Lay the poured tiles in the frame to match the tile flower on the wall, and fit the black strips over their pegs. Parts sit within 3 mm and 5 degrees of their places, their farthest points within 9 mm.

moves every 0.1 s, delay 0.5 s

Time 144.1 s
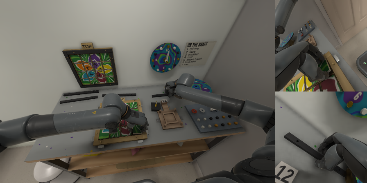C544 R559633381500600501489499599029t517524623i526570625m506570624r487540567e612571283 L501627310500600500401500490036t517486624i525432624m506436623r486457557e395571274

Rt500501500i500498500m500498500 L502501501t500492500i500503500
Rt500505500i500495500m500496500 Lt500497500i500501500
Lt500501500i500499500
Rt500505500i500495500m500496500 Lt500501500i500498500m500498500
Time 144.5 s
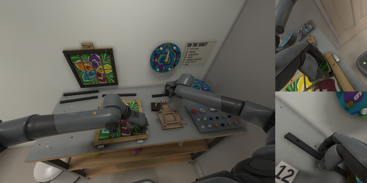C544 R559633381500600501489499599029t517524623i526570625m506570624r487540567e612571283 L501627310500600500401500490036t517487624i525432624m506436623r486457557e395572274

Rt500506500i500495500m500496501 L500500501t500501500i500497500m500497500
Rt500506500i500495500m500496501 L499500501t500501500i500496500m500496500
Rt500506499i500495500m500495500 L498499501t500504499i501492500m500492500r500501501
R500502501t500507500i500495500m500494500 L495494501500498500500t500507500i501486500m500483501r500501505
Rt500503500i500500499m500494500 L490489504500496500500t500505500r500503507
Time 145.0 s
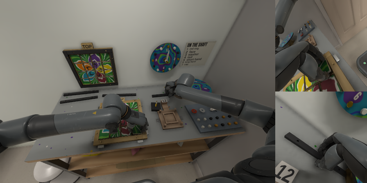C544 R559633381500600501489499599024t517525624i525566625m506566624r487540567e612571283 L501627310500600500401500490037t517488624i525433624m506436623r486457557e395572275

R499501500t500506498i500498499m500499499 L479489512500491500500t499500500i501492500m500489501r500502507
R498500500t501511497i500497499m500498498r500500498 L468492519500485500500t500496500r500501505
R494498499t501514496i500494499m500496497r500500497 L461494523500481500500r500500503
R487496499 L459496523500481500500
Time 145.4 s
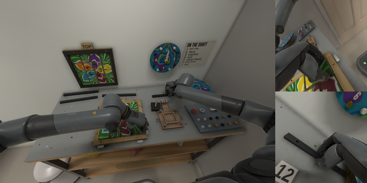C544 R559632381500600501489499599016t517528624i525561625m506561625r487540567e612571283 L501627310500600500401500490047t517491623i526426624m506429623r486458557e394571274

R473494497i499493498m500494498r500500497 L458498523500481500500t500499500r500500501
R461492495r500500497 L459499524500481500500
R455484494t502512497e485507517 L459499525500481500500
R455476494500499500500m500494497r500500497e485501519 L459499524500481501500
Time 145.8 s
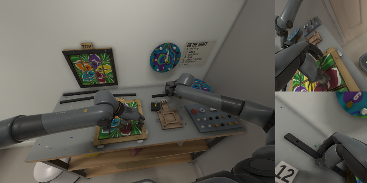C544 R558632381500600501489499599015t517530624i525561625m506561625r487540566e612571283 L490623316500600500404500473060t517493623i527416624m506416625r487460565e386567266

R467470491500495500500 L459499523500481501500
R480469488500490500500 L459500523500481500500e493491488
R488477484500486500500r500501497 L459500523501481500500e495493490
R489488481500483500500 L459499523501481501500
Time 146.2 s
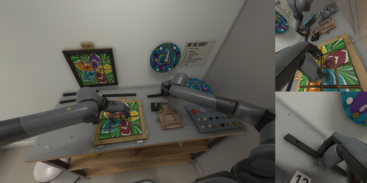C544 R545630379500600501489499599014t516530624i525560625m506561625r487540562e607574288 L472622326501600500416501446059t517491623i527416624m506416625r487460566e380564257

R489494480500481500500 L459500523500481501500
R489496480499480500500 L458501524500481500500
R489498480499480500500m500495498r500501499 L458502524500480500500
R489498480500481501500 L459501524501480501500
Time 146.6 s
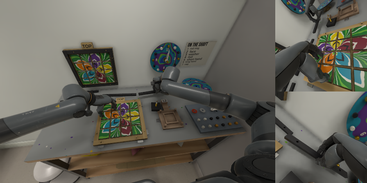C544 R532617375500600501479499598014t517530624i525560625m506560625r487540560e607570290 L454621337501600500435500424059t517491623i527416624m506416625r487460566e377561252

R489499480500481501500 L460500523501481501500
R489500479499481500500 L459501523501481501500
R489500480499481500500 L459502524500481501500
R489500481499481500500 L460503524500481500500
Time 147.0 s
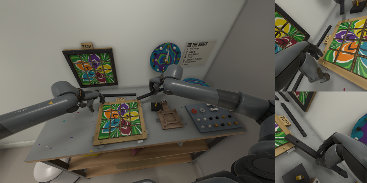C544 R527615366500600501452500588014t517530624i525560625m506560625r487541557e610566288 L435622347501600500459500409059t517491623i527416624m506416625r487460566e376561250

R489500480500481500500 L461503524501482500500
R489501480500481500500 L464504521501483501500
R489501480500481500500 L473504516501487501500e505502510
R489502479499481500500 L483505510500492501500
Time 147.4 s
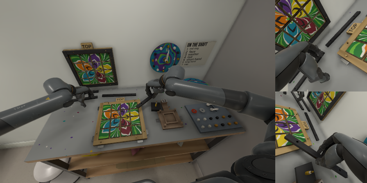C544 R522614357500600500429500570014t517530624i525560625m506560625r486542556e611564286 L417622357500600500488500401059t517491623i527416624m506416625r487460566e377563251

R489503479499481500500 L492503505
R489503480500481500500
R489504480500481500500
R489506480500481500500 L500500499
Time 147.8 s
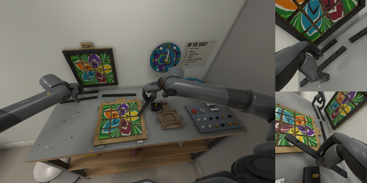C544 R517615349500600500412500547014t517530624i525560625m506560625r486542556e611563287 L401624367501600500514500401059t517491623i527416624m506416625r487460566e380566256

R489509481500482500500
R490510484500484500500
R494512488500488500500
R497511493499493500500
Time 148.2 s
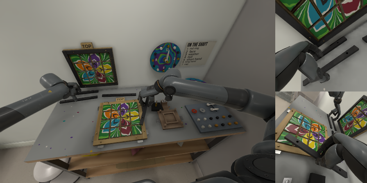C544 R512616340500600500402500519014t517530624i525560625m506560625r486542556e609564289 L398625369500600500519500402059t517491623i527416624m506416625r487460566e381566257

R499507497
R500502499500500500500
hold
hold
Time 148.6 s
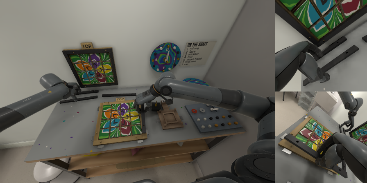C544 R507620332500600500400500494014t517530624i525560625m506560625r486542556e607568291 L398625369500600500519500402059t517491623i527416624m506416625r487460566e381566257

R500502501498499499500 L500507499501499500500t500497500i500503500m500503500
R500505502496499499500 L501514499502499500500t500491500i499509500m500508500
R500506501496499500500 L501516499t500488500i499512500m500512500
R500505500 L500514500501500500500t500489500i499512500m500512500
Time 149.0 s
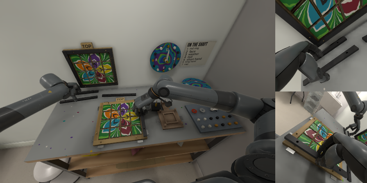C544 R507623331500600500401500490014t517530624i525560625m506560625r486542556e606569291 L398625369500600500519500402059t517491623i527416624m506416625r487460566e381566257

R501503500 L500510499t500499500i500501500m500501500
L500506500t500495499i500502500m500502499r500500499
L500503500t500498500i500502500m500502500r500500501
hold
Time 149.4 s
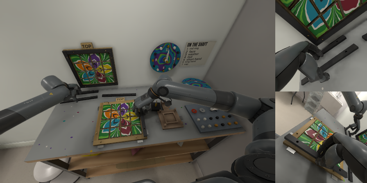C544 R507624331501600497401501489014t517530624i525560625m506560625r486542556e605570292 L398628369500600501520501402053t517489624i527419624m506419625r487460566e381567257

Lt500500501i500499500m500499500r500500501
Lt500496500i500502500m500502500r500500499
Lt501491499i500504500m500504499r500500497
R499501500 Lt501488498i499506499m500506499
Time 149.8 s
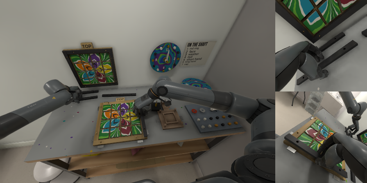C544 R507625331501600495401500488014t517530624i525560625m506560625r486542556e605571292 L398632369500600502520502402036t517480623i526427625m506427624r487460566e381570257

R499502500 Lt501489498i500505499m500505499r500500497
R499503500 Lt499503500i500497500m500498500r500500502
R500504500 Lt499507501m500496501
R500505500 Lt499509502
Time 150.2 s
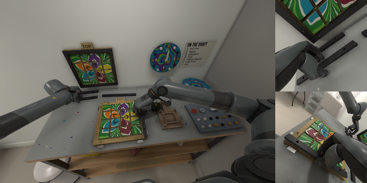C544 R507625331501600495401500488014t517530624i525560625m506560625r486542556e605571292 L398632369500600502520502402030t517478624i526431625m506431624r487460566e381570257

R500505500 Lt499508502
R500503500 Lt500507501
Lt500506501
hold
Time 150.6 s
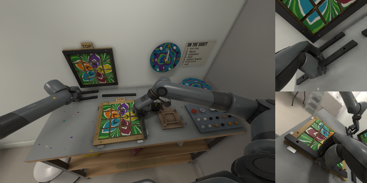C544 R507627331501600495401500488014t517530624i525560625m506560625r486542556e604571292 L398632369500600502520502402023t517472622i525432624m506432624r487460566e381570257

hold
Rt501509498i500494498m500497499 L500502499t500499500i500502500m500503500
Rt500503499i500498499m500499499 Lt500495500i500504500m500505500
Rt500499500i500501500m500501500 L500501499t500494500m500505500
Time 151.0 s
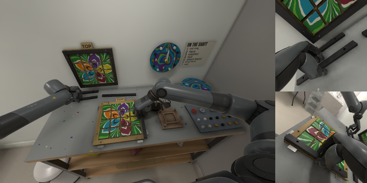C544 R507628331501600495401500488014t517530624i525560625m506560625r486542556e604572292 L398632369500600502520502402030t517477624i526430624m506430625r487460567e381570257

Rt500499500i500502500m500501500 Lt500494500i500504500m500505500
Rt500498500i500502500m500502500 Lt500494499i500504500m500505500
R499499500t500498500i500502500m500503500 Lt500494499i500504500m500505500
R499494501t500495500i501507500m500506500r500499502e500494502 Lt500494500i500504500m500505500
R497490500i501508500m500507500r500499505 Lt501500500i500504500m500501500
R487493498502500500500i501506500r500499505 L500500500i500504500m500500499
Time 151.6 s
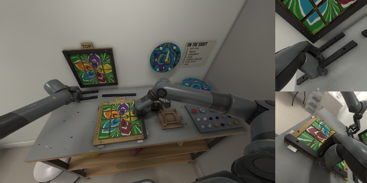C544 R507628331501600495401500488016t517528624i525561625m506561625r486542556e604572292 L398632369500600502520502402023t517474624i525434624m506435625r487460567e381569257

R478499497504500500500t500499500r500499506 L500498500t500495499i500501500m500503499
R483504497r500499505 L501492500t500490498i500501499m500505498r500500498
R494506499r500499504 L503486498500502500500t501486497i500503499m500506498r500500497
R500499502500502501500t500501500r500500503 L509482493500509500500i500505498m500506497
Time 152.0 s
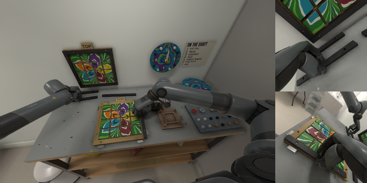C544 R507626331501600495401500488024t517525624i525566625m506566625r487542557e604570293 L398632369500600502520502402016t516471624i525438625m506439625r487460567e381570256

R499492504500504501500 L514481488500515500500m500507497r500500497
R494490510500509500500 L517485485500518500500r500500497
R489493516500515500500 L518490483500519500500
R487496519500518500500 L519494483500519500500r500500497
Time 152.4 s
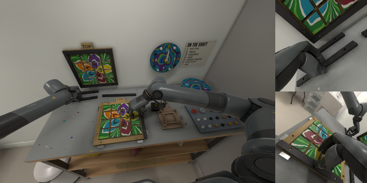C544 R500626330501600499401501488030t517523624i526570625m506570625r487540565e601573295 L398630368500600502519502402015t517470624i525438625m506439625r487460566e381568256

R487498519501519500500 L519495484499519500500
R487498520501519500500 L519496484499519500500
R487499520501519500500 L519496484499519499500r500499497
R487499519501520500500 L518497483499519499500
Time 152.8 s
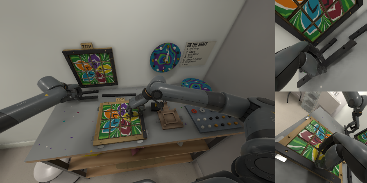C544 R498624334501600499400501499030t517524624i526570625m506570625r487540567e600573296 L404623363500600503497503400014t517469624i525438624m506439625r487460562e377563251

R487499519500520500500 L519497484500519500500
R487500519500519500500 L519498484500519500500e499493499
R488500520501519500500 L519499483499520500500t500488497r500499499
R488500520501519500500 L518500483499520500500
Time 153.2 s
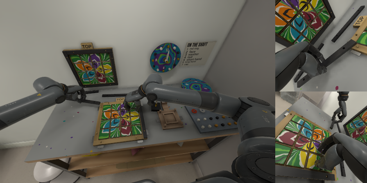C544 R493623341500600499403501524029t517524624i526570625m506570625r487541567e597575299 L412622357499600502472502404014t517469624i525438624m506439625r487460560e376560248

R487500519501519500500 L518499484499519500500
R487500519501519500500 L519499484499519500500
R487500519501519500500 L519499484500519500500
R487501519501519500500 L519500483500519500500
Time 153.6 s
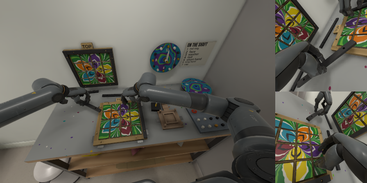C544 R488622350500600499414501551029t517524624i526570625m506570625r487541567e590579302 L420620350500600502445502416014t517469624i525438624m506439625r487459557e375557246

R487501519500519500500e474502509 L519501483499519500500
R487501519500519500500 L519501484499520500500
R487501519501519499500 L518501484500519500500
R487502520501519499500 L518502484500518500500
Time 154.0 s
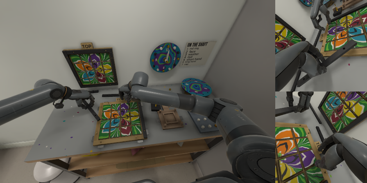C544 R481622360500600500435500576029t517524624i526570625m506570625r487541567e578584306 L429620341500600502421501439014t516469624i525438624m506439625r486458556e375557247

R487502520501519500500 L517502485500517500500
R487503519501518500500 L512503490500513500500e503502507
R488504518500517500500 L508503494500508500500e502500505
R491505513500513500500 L503502497
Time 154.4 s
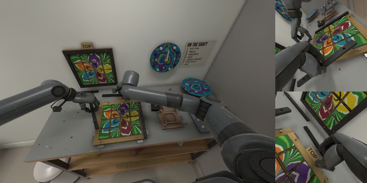C544 R476623368500600499460500592029t517524624i526570625m506570625r487541567e566585309 L437620334500600502407501464014t516469624i525438624m506439625r486458556e376559249

R494505508501508500500
R498503503501504500500
hold
hold
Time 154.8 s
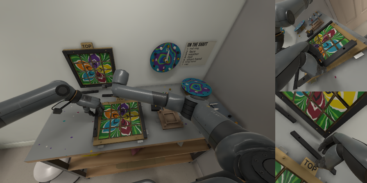C544 R470624377500600500487500599029t517524624i526570625m506570625r487541567e552585311 L444622329500600502401500486014t516469624i525438624m506439625r486458556e377560251

hold
R500506500 L500503500500502500500
R500513500501499500500 L500505500501504500500
R499515500 L501506500501503500500
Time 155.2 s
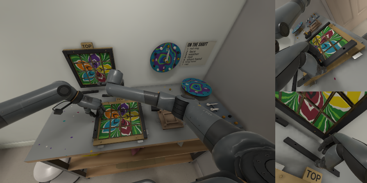C544 R468626380500600500499500600029t517524624i526570625m506570625r487541567e548585311 L444622328500600502401500487014t516469624i525438624m506439625r486458556e377560251

R500513500 L501505500
R500510500 L500503499
R500507500
hold
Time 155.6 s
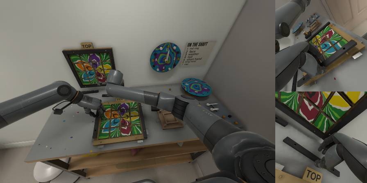C544 R468628380500600500498500600029t517524624i526570625m506570625r487541567e548586311 L444623328500600502401500489014t516469624i525438624m506439625r486458556e377561252

hold
Rt501500500
Rt501500499
hold
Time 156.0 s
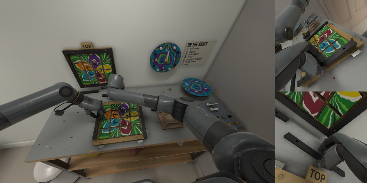C544 R468633381500600501498499600029t516524624i526570625m506570625r487541567e548587310 L444625328500600503400500491014t516469624i525438624m506439625r486458556e377561252

R500502500 L500501501500501500500
Rt501500500 L500502501t502488497r500499500
Ri500499500 L501503501
L500504501
L500505500
Ri500500499 L500505500
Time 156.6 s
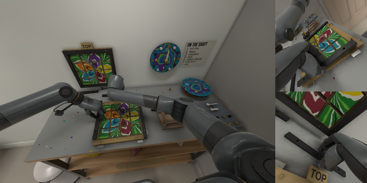C544 R468633381500600501498499600030t517524623i526570625m506570625r487541567e547587310 L444625328500600503400500492014t516469624i525438624m506439625r486458556e377561252

hold
L499504500500500500500
hold
Ri500500501
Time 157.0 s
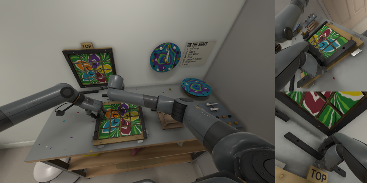C544 R468633381500600501498499600029t517524623i526570625m506570625r487541567e547587310 L444626329500600503400500492014t517469624i525438624m506440625r486457556e378562252

Rt501499501
L499502500500501500500
L499500500500502500500
hold
L499502500
Rt501499500 L500503500
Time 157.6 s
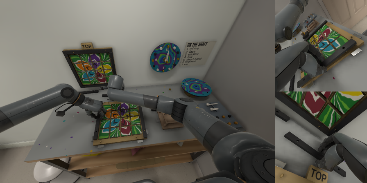C544 R468633381500600501498499600029t517524623i526570625m506570625r487541567e547587310 L444626329500600504400500492014t517469624i525439624m506440624r486457556e377562252

L500504500
hold
R500502500 Lt500488497
Rt501499500
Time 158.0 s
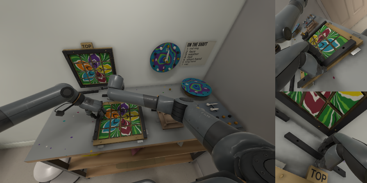C544 R468633381500600501498499600029t517524624i526570625m506570625r487541567e547587310 L444626329500600504400500494014t517469624i525438624m506440625r486457556e378562252

hold
Rt500502500i500496500m500497500 Lt500491497i500503499m500505498
Rt500504500i499494500m500495500 Lt500497500i500501500m500502500
Ri499493500m500495500 Lt500501500i500499500m500499500
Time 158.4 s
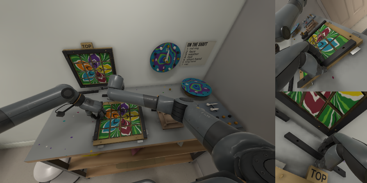C544 R468633381500600501498499600029t517524623i526570625m506570625r487541567e547587310 L444627328500600504400500494014t517469624i525438624m506440625r486457556e378563252

Rt500505500i499493500m500495500 Lt500501500i500499500m500499500
Rt500505500i499493500m500495500 Lt500502500i500498500m500498500
Rt501505500i499493500m500495500 Lt500502500i500497500m500497500
Rt501506500i499492499m500495500 Lt500506500i501494500m500494500r500501502
R501502501t501502500i500498499m500495500 L500495501t500509499i501489500m500489499r500501505
Rm500494500 L498490501t500513499i501485500m500485499r500501505
